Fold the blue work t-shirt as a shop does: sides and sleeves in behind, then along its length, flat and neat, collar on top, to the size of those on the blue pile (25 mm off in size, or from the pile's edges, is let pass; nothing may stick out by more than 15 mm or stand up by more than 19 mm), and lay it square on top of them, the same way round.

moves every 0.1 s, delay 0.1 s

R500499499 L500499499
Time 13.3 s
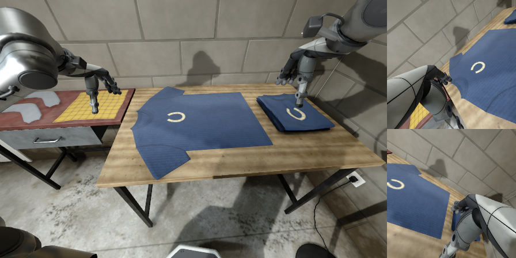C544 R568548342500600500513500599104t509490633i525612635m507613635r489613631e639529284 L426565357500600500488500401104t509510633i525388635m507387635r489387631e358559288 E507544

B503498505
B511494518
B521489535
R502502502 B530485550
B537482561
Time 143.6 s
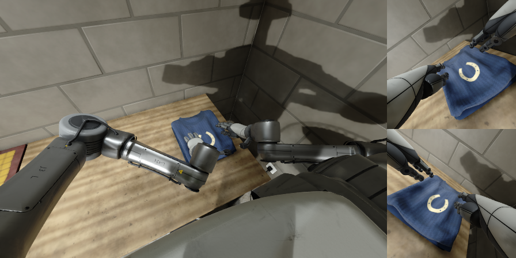C552 R546648347494600498453499588040t530604601i529655604m504666610r481655607e640578290 L507648331506600503534501406040t530395601i529345605m504334610r481347610e427577305 E476552

R493506509508498496500r500499500 L481507504503499508500
R492509510508498496500r500499500 L479509504503499508500e500495502
R492512510507498497500r499504495 L479512504502500508500e498497501
R493514510505499498500 L480513504501500506500e496501499
R492515510503499499500 L481515504e492504497
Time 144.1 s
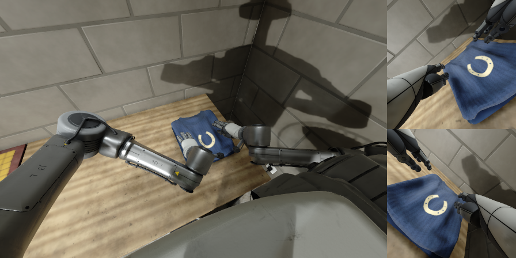C552 R542653353500599510449491586039t530605601i529655604m504666610r481652611e635589291 L497653333492599507533510406040t530396601i529345605m504334610r481347610e426575305 E476552

R491517509 L481518505e490505496
R492518507501500500500 L484519504e492507496
R495518504 L490519502e497509496
R498516502 L495516500
R499512500 L498511499
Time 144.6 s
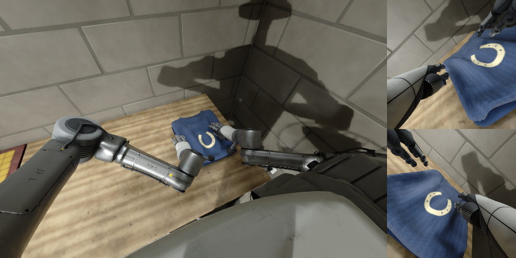C552 R539663358500599512449490585039t530605601i529655604m504666610r481653610e630598291 L490663336490599507534510406040t530396601i529345605m504334610r481347610e422578303 E476552

R500507498 L499507498
R500502498
L500500499
hold
hold
hold
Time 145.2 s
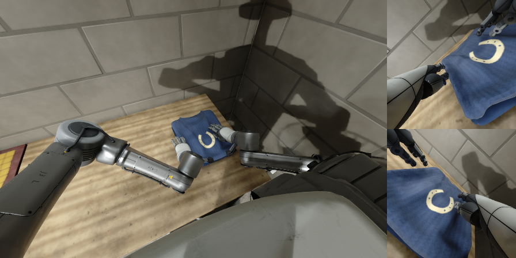C552 R539666358500599512449489585039t530605601i529655604m504666610r481653610e629601290 L489666336490599507534510406040t530396601i529345605m504334610r481347610e422581302 E476552

hold
L500498499
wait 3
R499500499 L501500499
R499502499 L502502499
R500503499 L503503500
R500504499 L502504500
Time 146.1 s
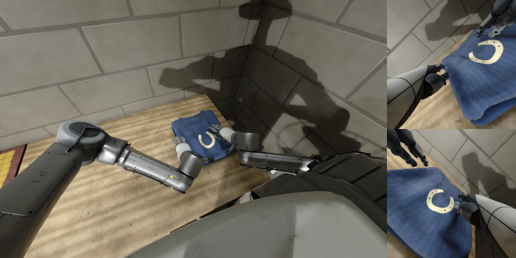C552 R539666358500599512449489585039t530605601i529655604m504666610r481653610e628601290 L490666336490599507534510406040t530396601i529345605m504334610r481347610e423581302 E476552

R500504499 L501504499
R500505498 L500504499
R499505498 L500505499
R499504498 L500505499
R499503499 L500504499
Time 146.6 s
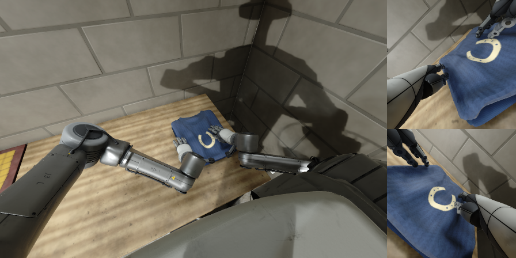C552 R539669358500599512449489585039t530605601i529655604m504666610r481653610e628603289 L491669336490599507534510406040t530396601i529345605m504334610r481347610e424583302 E476552

R500504499 L499504498e504500501
R500504499 L499504498
R500503499 L500503499
R500502499 L500503499
R499502499 L499503499
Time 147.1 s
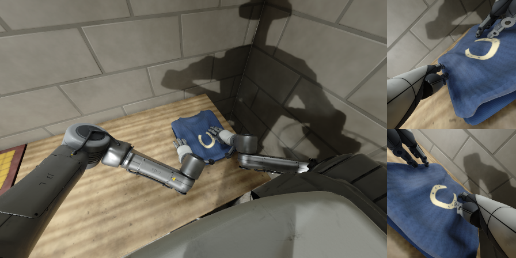C552 R539671358500599512449489585039t530605601i529655604m504666610r481653610e627604288 L491671336490599507534510406040t530395601i529345605m504334610r481347610e425584302 E476552

R499503499 L499502499
R500503499 L500502498
R500503498 L500503498
R500503498 L500503499t500500501
R500503499t500499501 L499503499
